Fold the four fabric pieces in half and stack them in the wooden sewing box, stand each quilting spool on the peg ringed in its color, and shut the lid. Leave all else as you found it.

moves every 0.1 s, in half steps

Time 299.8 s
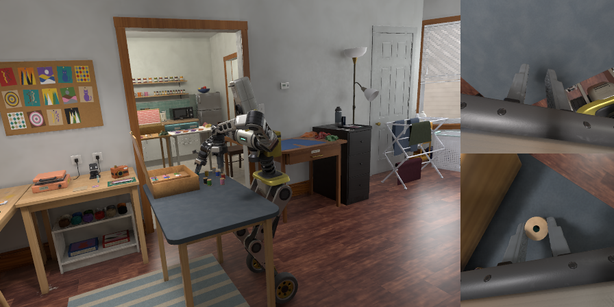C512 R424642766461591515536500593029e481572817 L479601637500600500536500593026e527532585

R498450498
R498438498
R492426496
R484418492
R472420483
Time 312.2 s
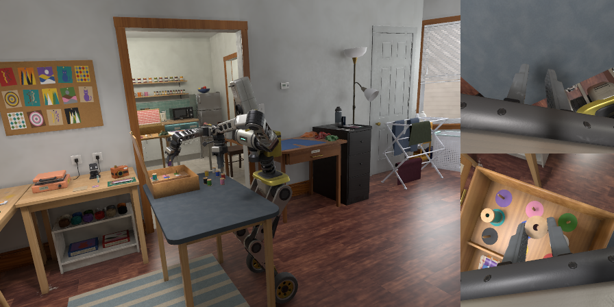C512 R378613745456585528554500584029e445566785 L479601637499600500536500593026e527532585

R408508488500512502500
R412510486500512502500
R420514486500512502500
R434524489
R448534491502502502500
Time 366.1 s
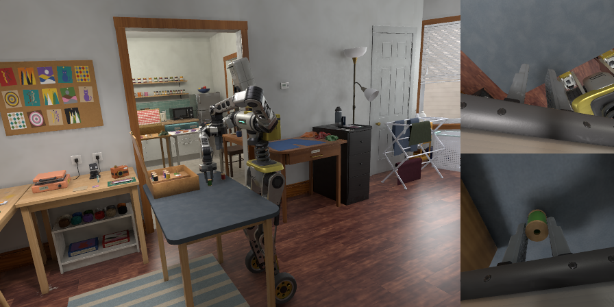C512 R453645709500600500590500544029e445568778 L479574636500600500536500593026e527504585

hold
hold
R500484502
R498466502
R494450504
R490438510e496462516
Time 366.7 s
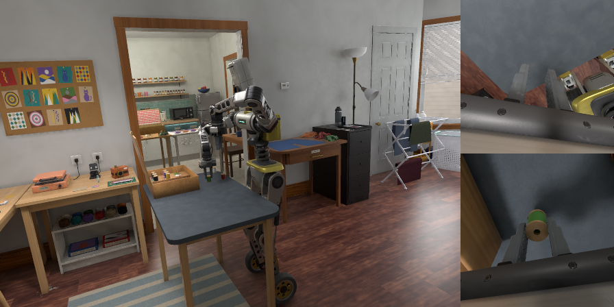C512 R452637710500600500590500544029e445565779 L479574636500600500536500593026e527504585

R480426518
R468424525
R457436533
R449448537
R439460543
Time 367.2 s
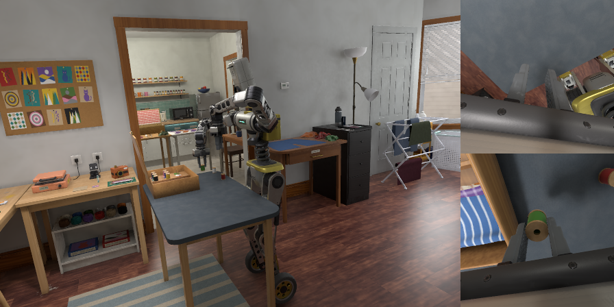C512 R441619719500600500590500544029e448554789 L479574636500600500536500593026e527504585

R431470547
R429480551
R429490551
R427494551
R427496551
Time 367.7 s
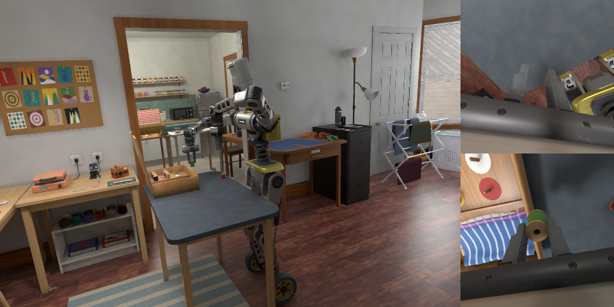C512 R421615733501600500590499544029e453550796 L479574636499600500536500593026e527504585

R429498551
R429500551
R429500551
R429502551
R429508551
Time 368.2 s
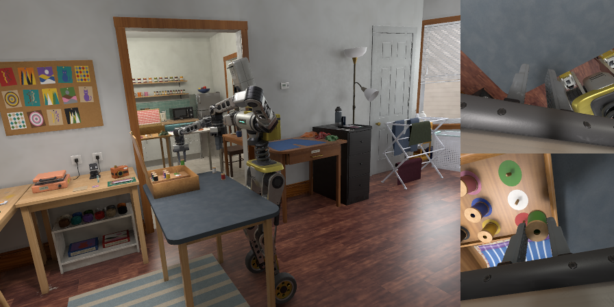C512 R401615747501600500590499544029e453550796 L479574636499600500536500593026e527504585

R431516551e486502484
R441526543e482502480
R453532531
R468534523
R482532514
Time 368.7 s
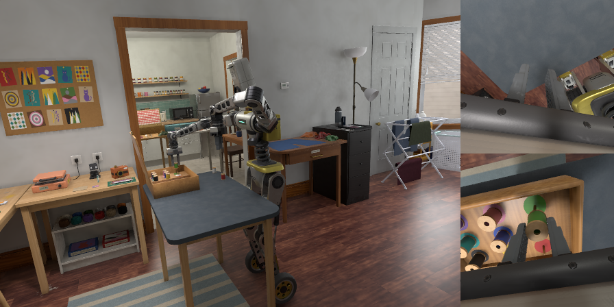C512 R388622756501600500590499544029e449551791 L479574636499600500536500593026e527504585

R492520506
hold
hold
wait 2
R500502502
R498506502
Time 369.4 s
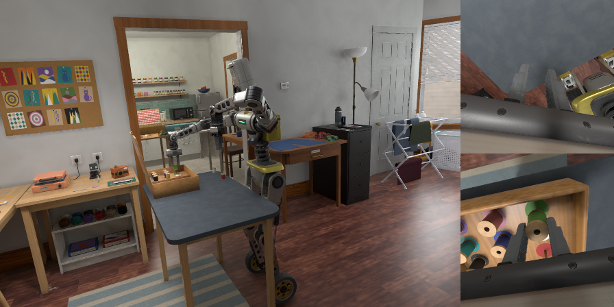C512 R387625757500600500590500544029e448552790 L479574636500600500536500593026e527504585

R498510502
R500510500
R500510500
R500510500
R500512500
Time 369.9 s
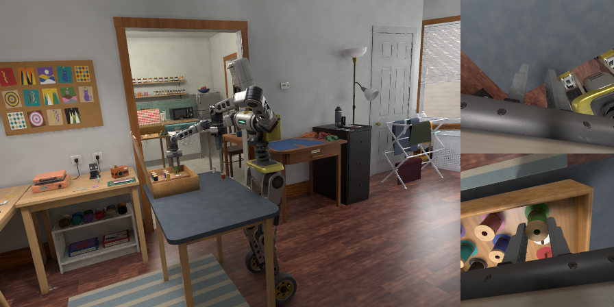C512 R387628757500600500590500544029e448554790 L479574636500600500536500593026e527504585

R500512500
R500510500
R500510500
R500512500
R500512500
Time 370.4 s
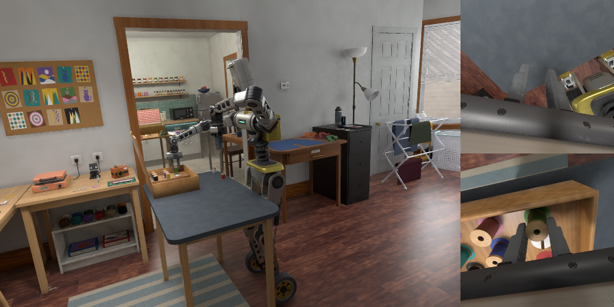C512 R387631757500600500590500544029e448555789 L479574636500600500536500593026e527504585

R500510500
R500510500
R500508500
R500504500
hold
hold
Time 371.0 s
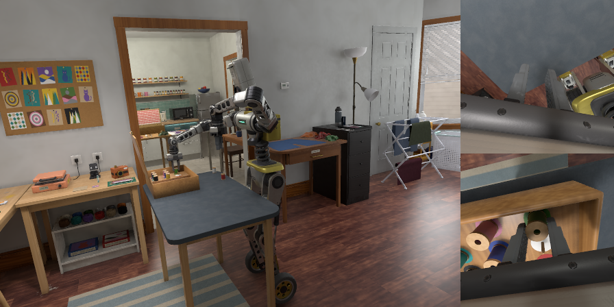C512 R387633757500600500590500544029e448556788 L479574636500600500536500593026e527504585

R500500500500500500510
R500500500500500500504
R500500500500500500507
hold
hold
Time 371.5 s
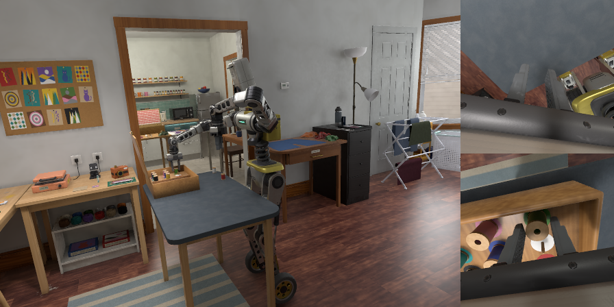C512 R387633757500600500590500544038e448556788 L479574636500600500536500593026e527504585

hold
R500496500
R500484500
R502474500
R502470500
R504468500
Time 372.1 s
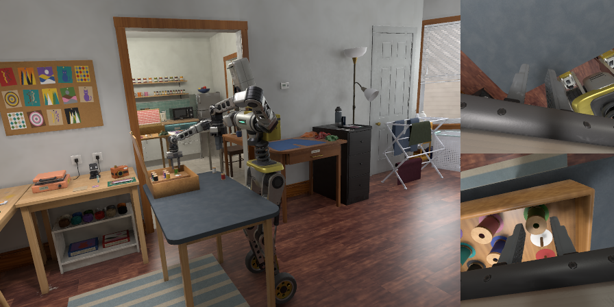C512 R387628757500600500590500544038e448554790 L479574636500600500536500593026e527504585

R506470500
R508480500
R504490500
hold
hold
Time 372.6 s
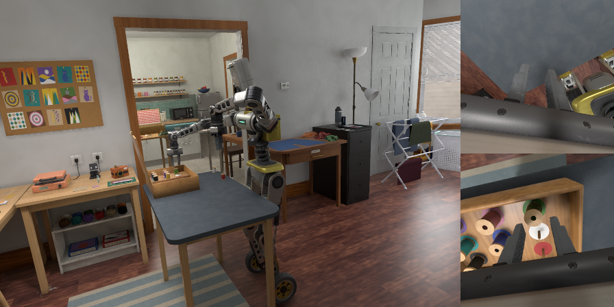C512 R388623757500600500590500544038e449552792 L479574636500600500536500593026e527504585

R512492504500500500514
R526484510
R540480517
R554482521
R565490527
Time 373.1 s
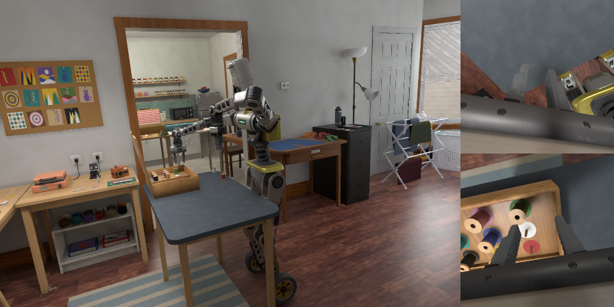C512 R395620760500600500590500544052e456550799 L479574636500600500536500593026e527504585

R571498531
R575502533
R577502535
R577504535
R577508533
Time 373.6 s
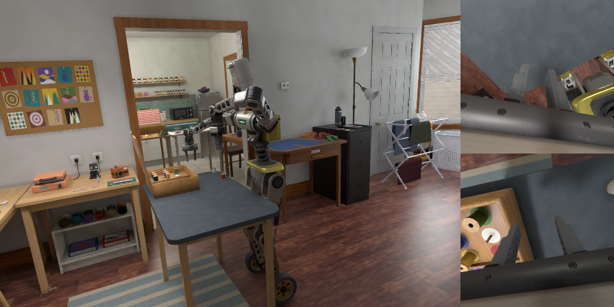C512 R416619769500600500590500544052e473546813 L479574636500600500536500593026e527504585

R577512533
R577516535
R577520535
R575524533e566482519
R569528531
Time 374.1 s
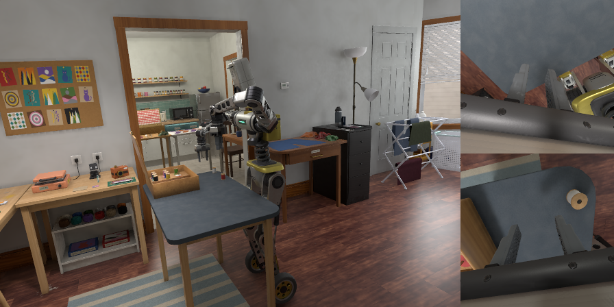C512 R439625780500600500590500544052e492540820 L479574636500600500536500593026e527504585

R565530529
R563542529
R557552527
R540558517
R522558508500502500500
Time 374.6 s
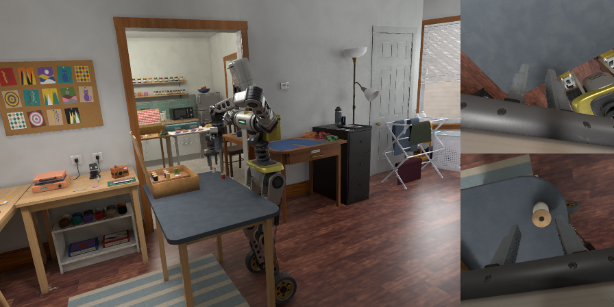C512 R455637787500600500590500544052e499536821 L479574636499600500536500593026e527504585

R510548504
R502536502
R500520500
hold
hold
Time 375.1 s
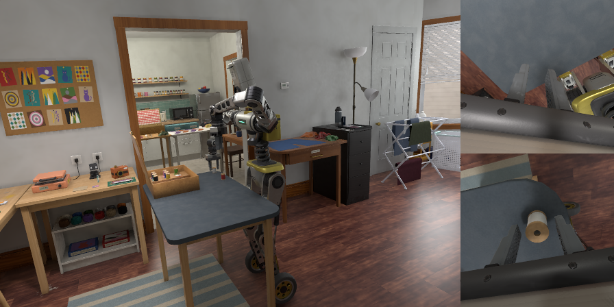C512 R456645787500600500590500544052e494538820 L479574636500600500536500593026e527504585

R500500500500500500488
R500500500
hold
hold
R500500500500500500495
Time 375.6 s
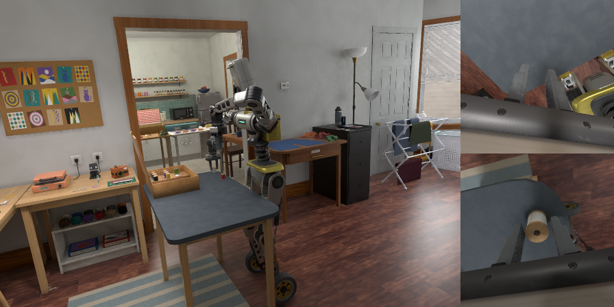C512 R456645787500600500590500544035e494538820 L479574636500600500536500593026e527504585

hold
R500500500500500500494
hold
R500500500500500500490
hold
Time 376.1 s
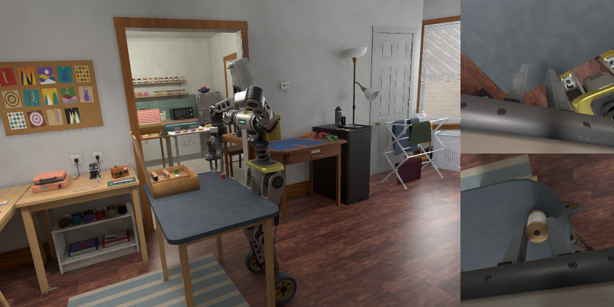C512 R456645787500600500590500544029e494538820 L479574636500600500536500593026e527504585

hold
hold
R498484498
R496464498e528494505
R490450496
R482444490
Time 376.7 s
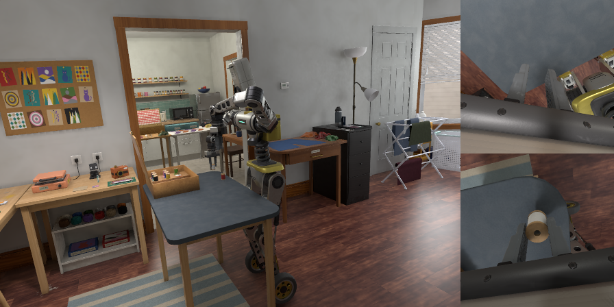C512 R454637787500600500590500544029e499537821 L479574636500600500536500593026e527504585

R464440477
R447438467
R437446461
R433456457
R431462455
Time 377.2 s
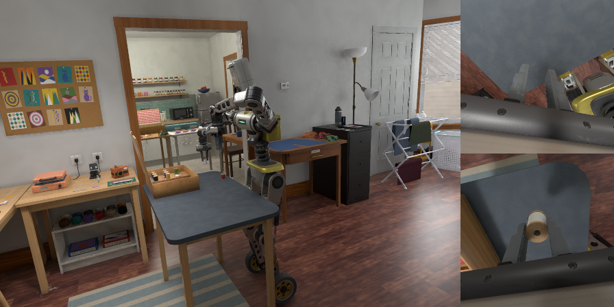C512 R439622776500600500590500544029e492540820 L479574636499600500536500593026e527504585

R429464453
R429470451
R427476451
R427484451
R427492449e427516459
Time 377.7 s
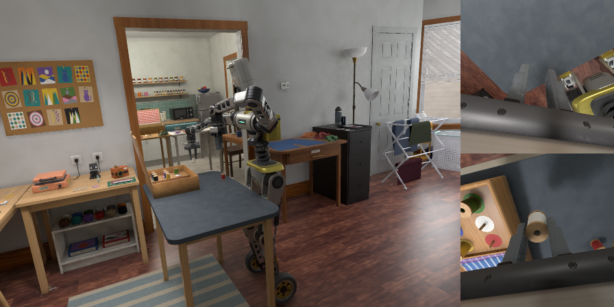C512 R419615763501600500590499544029e472546812 L479574636499600500536500593026e527504585

R425496449e429512453
R425498449e431510447
R425502451e435510443
R427508455
R437522461
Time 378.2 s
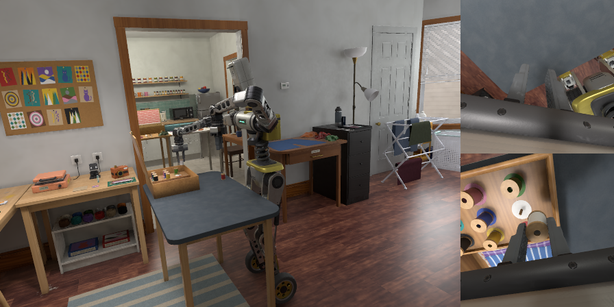C512 R400616750501600500590499543029e453549797 L479574636500600500536500593026e527504585

R451536471
R468542483
R484538492
R494522498
hold
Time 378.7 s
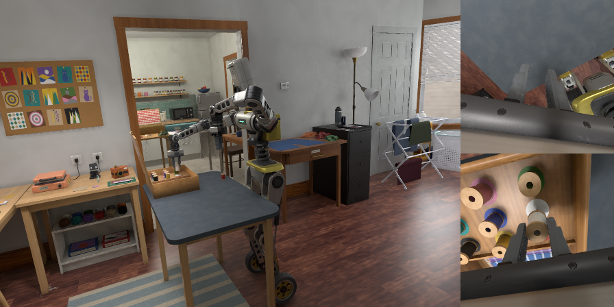C512 R392625745500600500590500544029e447553788 L479574636500600500536500593026e527504585

hold
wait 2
R502502500
R502506500
R500508502
R500510500
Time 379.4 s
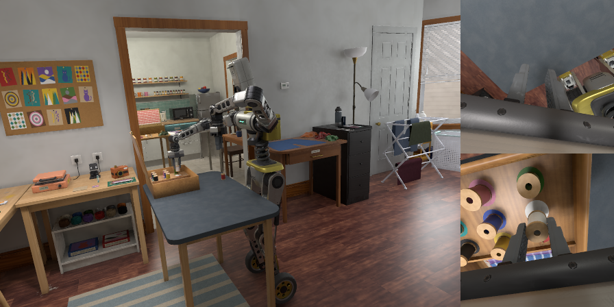C512 R392626745500600500590500544029e448554788 L479574636500600500536500593026e527504585

R500512500
R500512500
R500510500
R500510500
R500510500
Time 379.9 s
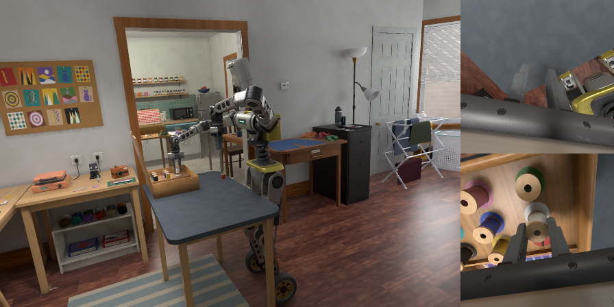C512 R392629745500600500590500544029e447555788 L479574636500600500536500593026e527504585

R500512500
R500512500
R500510500
R500510500
R500512500
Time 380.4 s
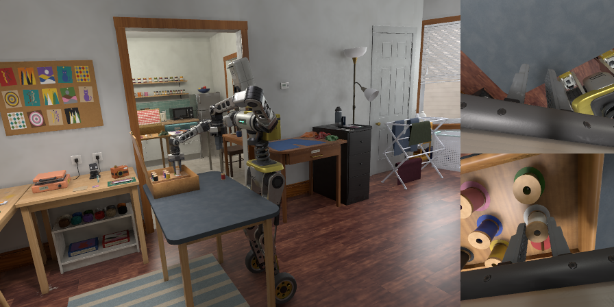C512 R392632746500600500590500544029e447556787 L479574636500600500536500593026e527504585

R500510500
hold
R500502500
hold
hold
R500500500500500500510
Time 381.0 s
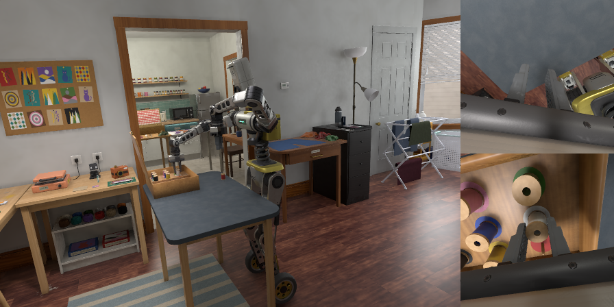C512 R392633746500600500590500544029e447557787 L479574636500600500536500593026e527504585

R500500500500500500504
hold
R500500500500500500505
hold
hold
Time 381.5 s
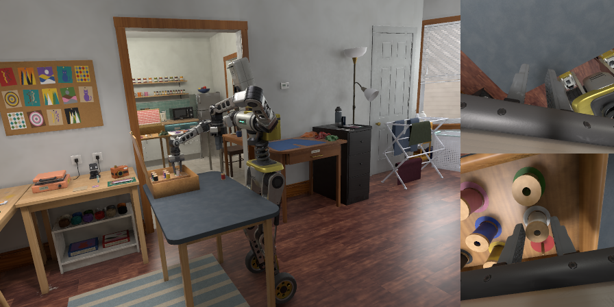C512 R392633745500600500590500544038e447557787 L479574636500600500536500593026e527504585

R500496500
R500486500
R500478500
R502472500
R504468498
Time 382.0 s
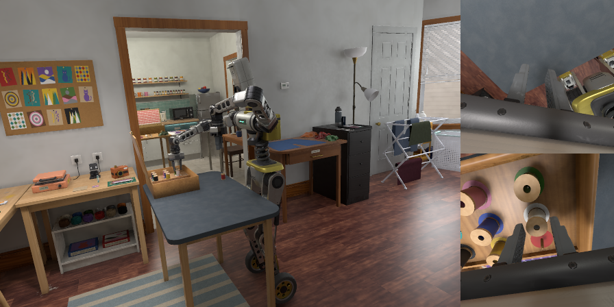C512 R392630746500600500590500544038e448555788 L479574636500600500536500593026e527504585

R506468498
R508476500
R506488500
hold
R500500500
hold
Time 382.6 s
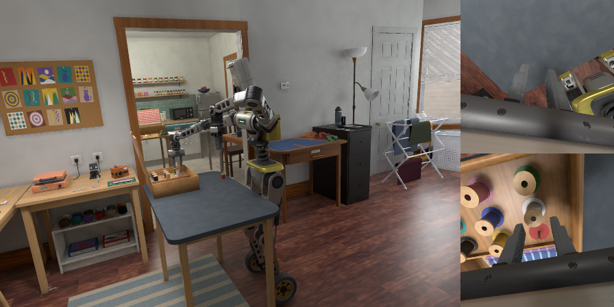C512 R394624745500600500590500544038e448553790 L479574636500600500536500593026e527504585

R502498500500498500514
R514490498498496500500
R530484495496496498500
R548478493496492498500
R564478491494488496500
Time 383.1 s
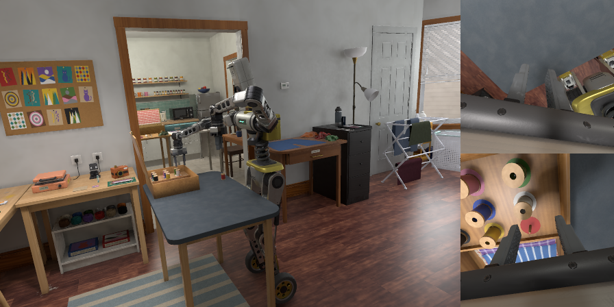C512 R400621744501600498588500547052e451552794 L479574636500600500536500593026e527504585

R576488491494486496500
R584498492494484496500
R590502492492484494500
R590502492492484494500
R590506494494484494500
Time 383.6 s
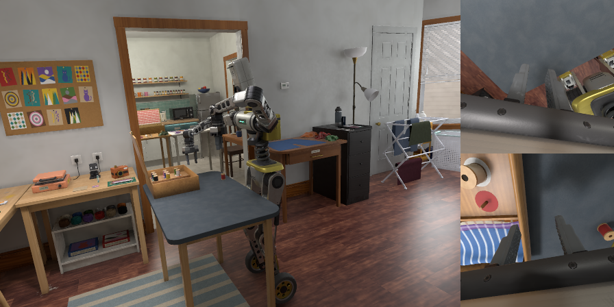C512 R424619742505600492580501560052e461550804 L479574636500600500536500593026e527504585

R588510494494484494500
R588516492494484494500
R588520492494486494500
R588524494494486494500
R586528494494486494500
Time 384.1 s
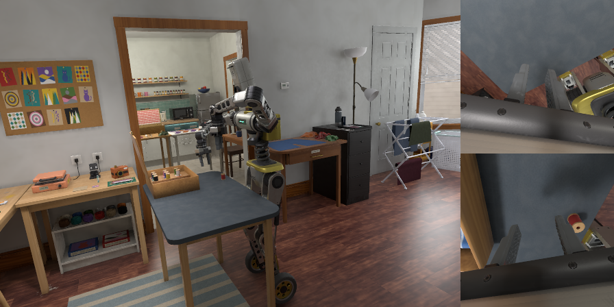C512 R446623740511599488571500570052e469549810 L479574636500600500536500593026e527504585

R584532496496486494500
R584534498496486494500
R584538498496490496500
R580544500496494498500
R558548499498496498500
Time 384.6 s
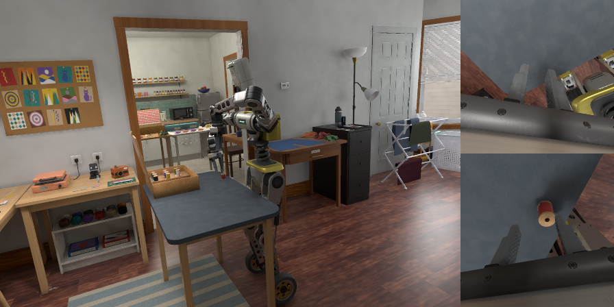C512 R470633739517598486563500578052e472550812 L479574636500600500536500593026e527504585

R532550499500496498500
R514546498500498498500e478518484
R504536500
R498520500
hold
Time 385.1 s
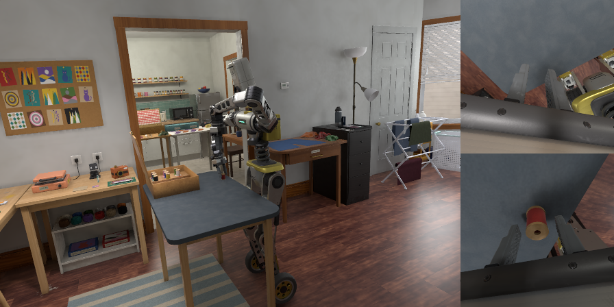C512 R476645739518597486561500579052e469555809 L479574636500600500536500593026e527504585

hold
R500498500500500500488
hold
hold
R500500500500500500495
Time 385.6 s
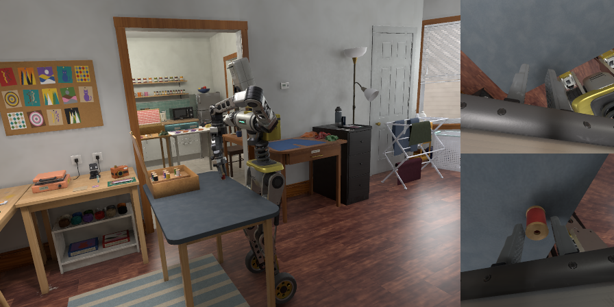C512 R476645739518597486561500579040e469555809 L479574636499600500536500593026e527504585

hold
R500500500500500500494
hold
R500500500500500500490
hold
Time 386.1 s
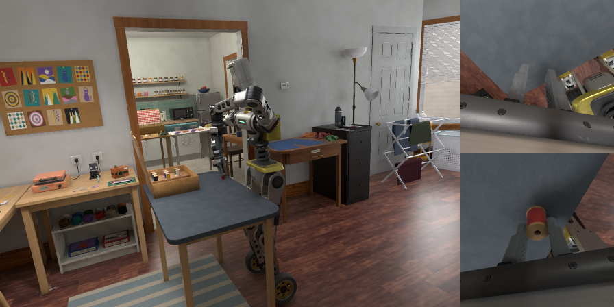C512 R476645739518597486561500579029e469555809 L479574636500600500536500593026e527504585

hold
hold
R496484500
R492468500
R480456500
R466448497
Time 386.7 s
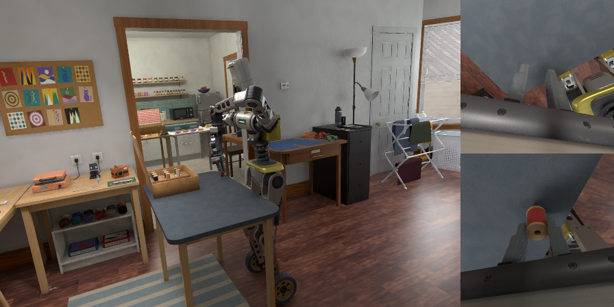C512 R475640739518597486561500579029e470552811 L479574636500600500536500593026e527504585

R448446497
R430446497
R422450497
R420454496
R420458494
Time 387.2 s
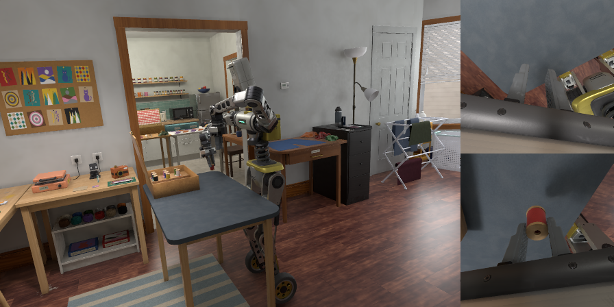C512 R457625738518597486561500579029e469549810 L479574636500600500536500593026e527504585

R418460494
R416464494
R416470494
R414482492
R412490492e459500465
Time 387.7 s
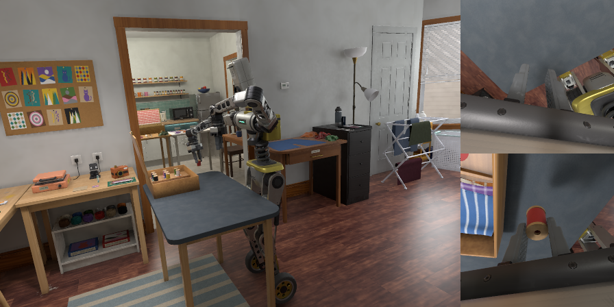C512 R434615737519597486561500579029e460550804 L479574636499600500536500593026e527504585

R412496492
R408498492
R410502492
R414508492
R428524495
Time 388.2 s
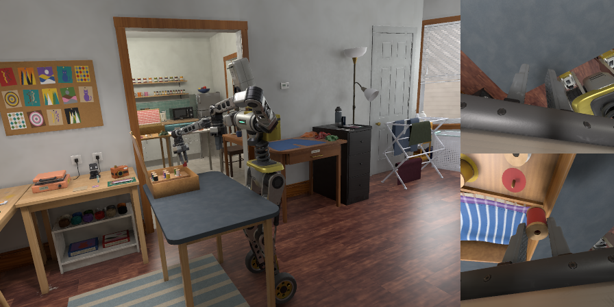C512 R407615734519597486561500579029e449551791 L479574636499600500536500593026e528504585

R442538497
R462542497
R482536498
R494522500
hold
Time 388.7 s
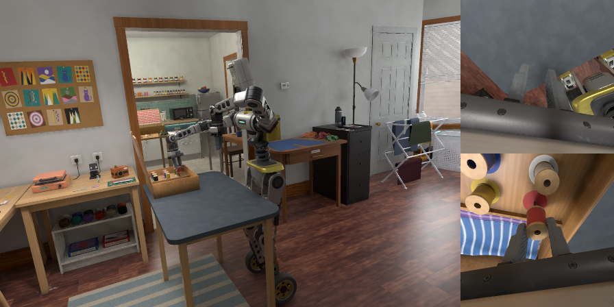C512 R398624733519597486561500579029e444555783 L479574636499600500536500593026e528504585

hold
hold
R500502500
R502504500
R502508500
R500510500
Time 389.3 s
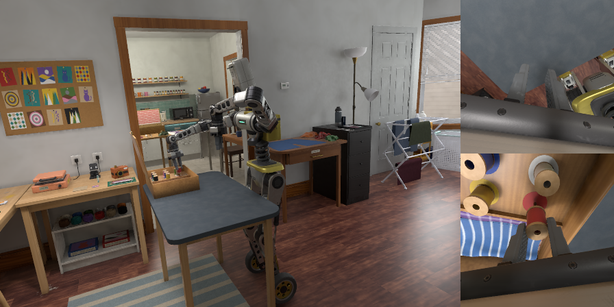C512 R398625733518597486561500579029e445556783 L479574636500600500536500593026e528504585

R500510500
R500510500
R500512500
R500512500
R500510500
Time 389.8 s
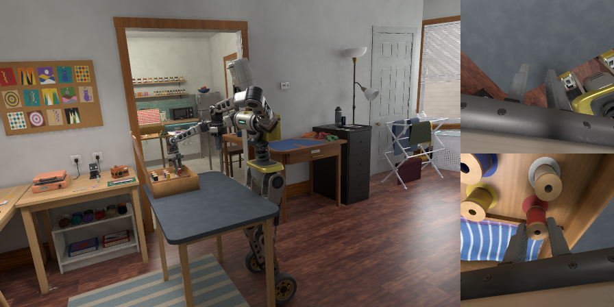C512 R398628733518597486561500579029e444557783 L479574636500600500536500593026e528504585

R500510500
R500512500
R500512500
R500510500
R500510500
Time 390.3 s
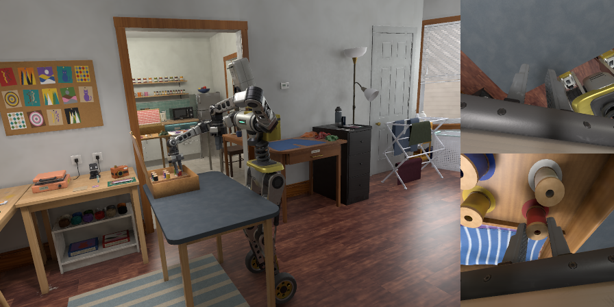C512 R398631733518597486561500579029e444558782 L479574636500600500536500593026e528504585

R500510500
R500508500
hold
hold
R500500500500500500510
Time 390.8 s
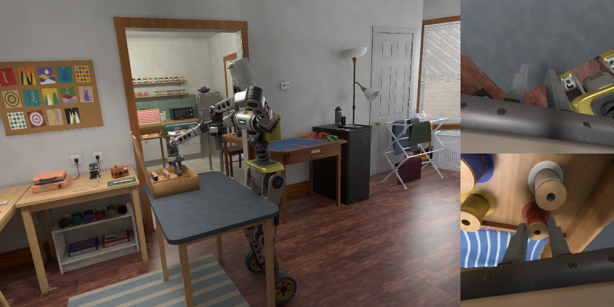C512 R398633733518597486561500579029e444559781 L479574636500600500536500593026e528504585

R500500500500500500504
hold
hold
R500498500
R500488500
R500478500
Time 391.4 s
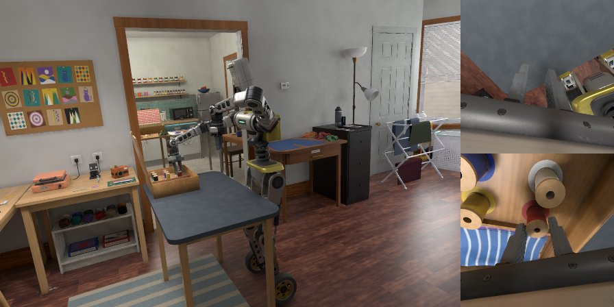C512 R398631733518597486561500579033e444558782 L479574636500600500536500593026e528504585

R500470500500500500505
R502466500
R502468502
R504472502
R502482500
